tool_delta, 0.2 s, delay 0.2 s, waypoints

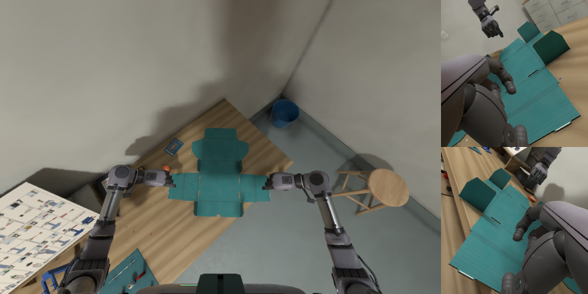R 243 792 94, -28 96 1, -96 -28 3, 29, tips 15 16 109, 24 76 109, 5 44 74, -11 40 66, -27 37 60. L -258 792 107, 28 96 -1, -96 28 2, 28, tips 16 -17 109, 24 -76 109, 5 -44 74, -11 -40 66, -27 -37 60. Base. Head 0 69. Camera 851, 0 93 36, 100 0 0

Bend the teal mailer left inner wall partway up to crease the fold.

R500487554507501500499t500501500i500500500m500500500r500500501l500500501 L501513554493500500501t500501500i500500500m500500501r500500500l500500500 B500500500 E500500
